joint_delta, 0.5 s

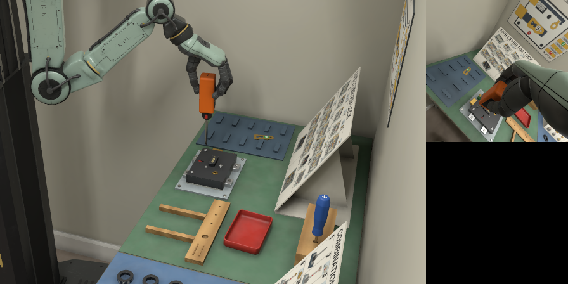R joints -18 -10 140 -6 -93 10, 444 116 238, 1 2 -100, 99 11 1, 36, tips 20 28 149, 27 83 150, 5 82 150, -16 77 145. Torso joints 817. Base. Camera 631 -1249 899, -10 85 -52, 99 14 4

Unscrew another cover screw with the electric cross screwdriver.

R502493489505514502485t504532490i499479494m500490497 B500500500
